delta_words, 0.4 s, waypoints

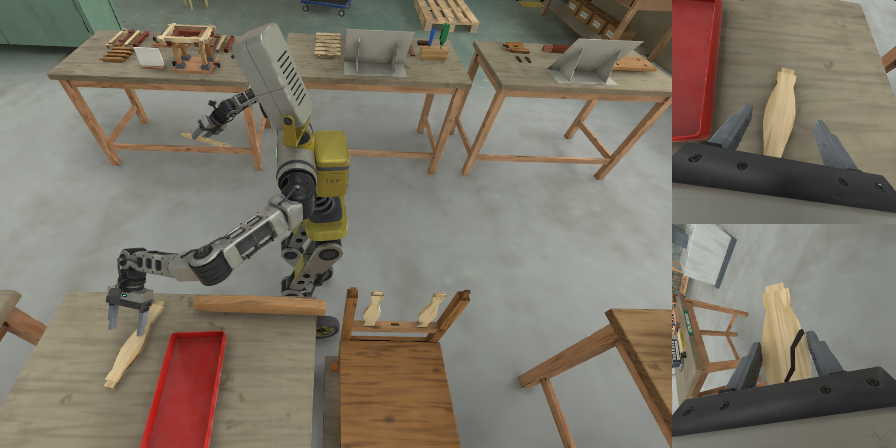R -577 896 1233, -74 68 -4, 44 53 72, 57. L -575 944 367, -14 70 -70, -98 1 21, 80. Base. Camera 1870, 3 77 64, 100 -4 0

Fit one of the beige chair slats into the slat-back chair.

R right 0 close 10 L left 7 down 69 near 39 tipaway 0 B500500500
